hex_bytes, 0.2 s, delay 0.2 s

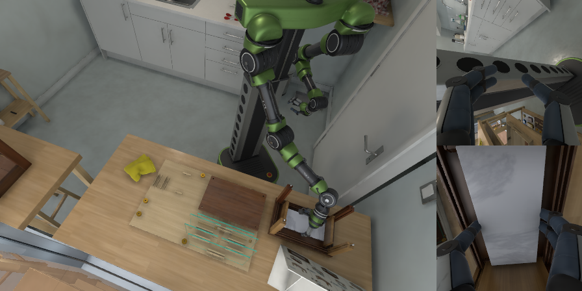R 518 1168 306, -5 100 4, 33 -2 94, 94, tips 0 -55 145, 12 55 147, -12 55 147. L 555 1085 1055, -48 50 72, 45 84 -28, 41, tips 0 30 146, 12 -29 146, -12 -29 147. Base. Camera 2038, 5 83 55, 100 -6 0

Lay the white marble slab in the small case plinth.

80180282E7F37E97FF5F7800800800800800800800800800800800800800800800ACE800800800800800800800800800800800800
